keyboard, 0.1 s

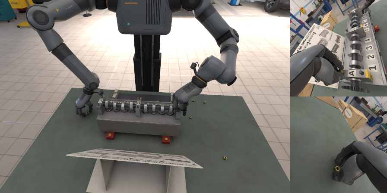R -375 696 584, 1 100 -1, -76 0 -65, 24, tips 16 27 124, 25 68 124, 6 67 124, -13 40 67. L 151 504 453, -1 100 0, 90 1 44, 4, tips 16 -35 124, 24 -57 125, 6 -54 125, -14 -43 56. Base. Camera 704, -1 69 72, 100 2 0

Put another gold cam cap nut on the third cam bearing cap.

R> r1 x7 thumb 0 3 0 index 0 -2 0 middle 0 -2 0 L> f1 x4
